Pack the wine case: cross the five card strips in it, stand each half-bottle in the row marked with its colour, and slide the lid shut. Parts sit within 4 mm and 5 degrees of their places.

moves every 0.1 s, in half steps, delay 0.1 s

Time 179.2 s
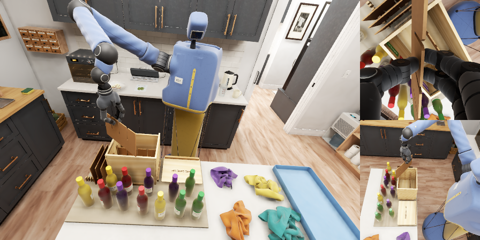C537 R428643424506599510559489580000t500488676i515510677m485511676e372528510

R560500499500468498500
R546498499500474500500
R532498500498484500500
R518498501498492498500
hold
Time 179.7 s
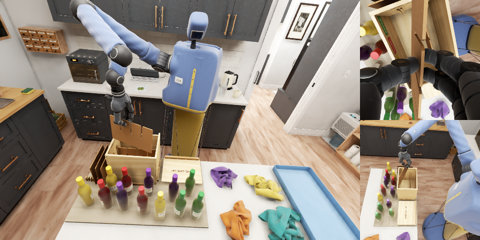C537 R441643423504599511537489592000t500488676i515510677m485511676e379525503

hold
hold
R504518500504502498500
R502538498506502496500
R500546496506496496500
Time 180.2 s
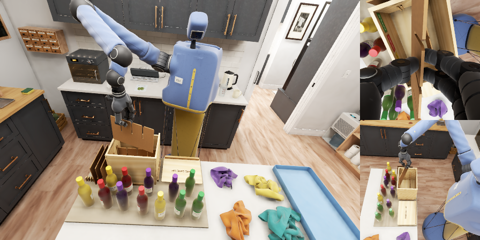C537 R441645423505599512535487593000t500488676i515510677m485511676e379526502

R500540496502490498500e500520480
R502526498500484500500
R504514500498480500500
R504508498498480500500
R504506496500480500500
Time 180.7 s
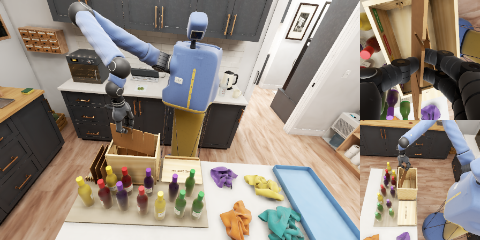C537 R441655422505599515525484595000t500488676i515510677m485511676e379530497

R502506494500480500500
R502508494500480502500
R502508496500482502500
R502510498500484500500
R502516500498490500500
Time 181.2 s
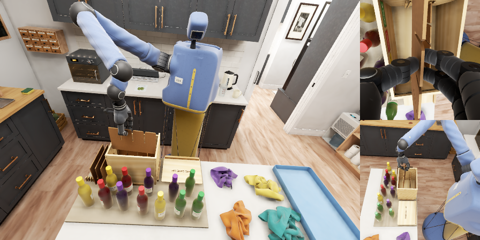C537 R441658420502599516507484598000t500488676i515510677m485511676e382530493

R502520500
R502514500e503506490
R504502500500500500500e504500494
hold
R504496502
